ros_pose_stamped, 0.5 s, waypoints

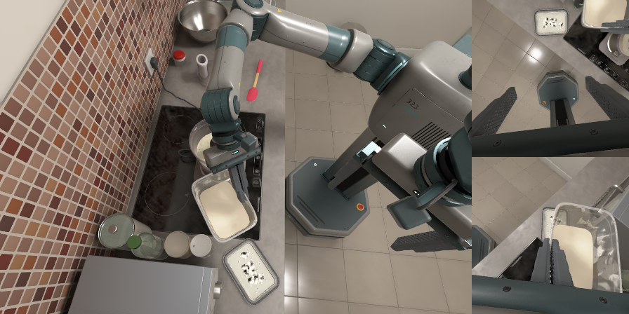R 677 -180 310, 18 55 -81, 98 -20 8, 3. L 576 19 530, 0 0 -100, 0 -100 0, 128. Camera 814 -61 946, -28 -32 -91, -77 64 2
right_pose: {position: {x: 0.6773, y: -0.1805, z: 0.3099}, orientation: {x: -0.730, y: -0.611, z: -0.259, w: 0.163}}
right_gripper: {position: 0.0028}
left_pose: {position: {x: 0.5760, y: 0.0195, z: 0.5301}, orientation: {x: -1.000, y: -0.001, z: 0.001, w: 0.001}}
left_gripper: {position: 0.1280}

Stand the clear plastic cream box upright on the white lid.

right_pose: {position: {x: 0.7000, y: -0.0661, z: 0.2180}, orientation: {x: -0.697, y: -0.646, z: -0.257, w: 0.177}}
right_gripper: {position: 0.0002}
left_pose: {position: {x: 0.5757, y: 0.0196, z: 0.5301}, orientation: {x: -1.000, y: -0.001, z: 0.001, w: 0.000}}
